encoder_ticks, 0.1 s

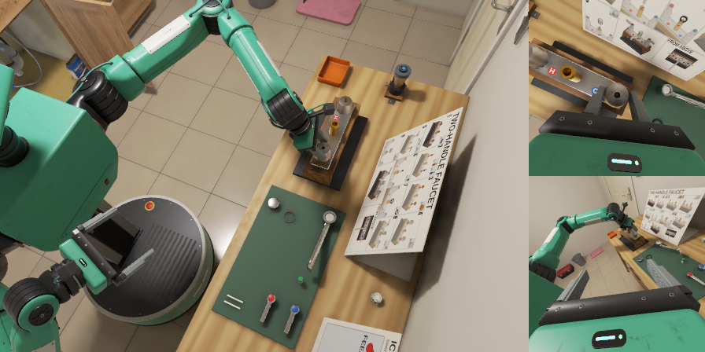R joints 61 39 -24 142 -92 70 34, 389 -54 1180, 27 90 -35, 91 -36 -23, 110. L joints 105 64 -107 105 -110 69 61, 656 412 955, 48 13 -87, 27 -96 0, 46. Torso joints 563. Base. Camera 798 -145 1937, -24 38 -90, 91 40 -7
2742,2490,1771,3663,1001,2846,2430,110,3248,2782,828,3242,794,2829,2740,46,563,0,0,2048

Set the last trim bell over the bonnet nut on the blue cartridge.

2742,2490,1771,3663,1001,2846,2430,110,3242,2782,826,3243,788,2825,2743,36,563,0,0,2048
